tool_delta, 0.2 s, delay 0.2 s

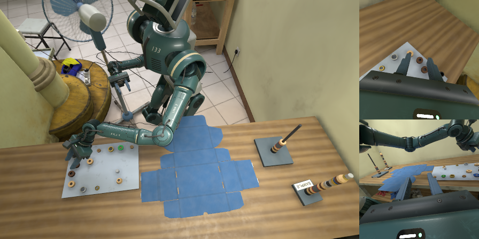R -293 805 708, 46 -1 -89, -89 -1 -46, 42. L -478 834 302, -57 65 -50, -66 0 75, 42. Base. Camera 967, 1 84 54, 100 -1 0

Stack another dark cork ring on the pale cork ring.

R500500500 L469515577493501505500 B500500500
